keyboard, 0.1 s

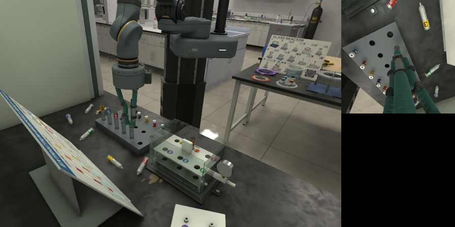R -122 382 630, 0 100 0, -39 0 -92, 15. Camera 485, 2 48 88, 100 -5 0

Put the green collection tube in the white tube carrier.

> r7 x3
